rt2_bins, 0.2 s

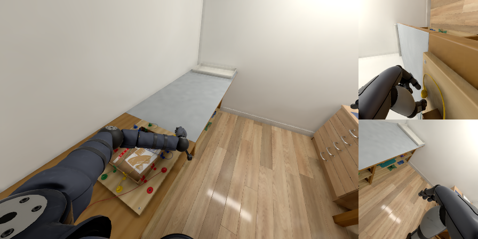R 460 -309 1279, 0 0 -100, 100 0 0, 96, tips 15 -12 123, 21 106 124, 4 106 125, -13 107 122, -28 104 102. L 633 240 840, 28 73 -62, -93 36 0, 13, tips 15 -27 124, 15 -67 126, 6 -43 74, -9 -40 66, -21 -40 59. Base. Head 20 40. Camera 130 29 1443, 72 26 -64, 34 -94 0

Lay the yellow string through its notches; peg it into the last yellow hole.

0 128 128 128 128 128 128 0 128 128 128 128 128 128 128 128 128 128 128 128 128 128 128 129 129 122 128 128 128 239 128 126 128 128 131 128 128 128 128 128 128 128 128 128 128 128 128 128 128 128
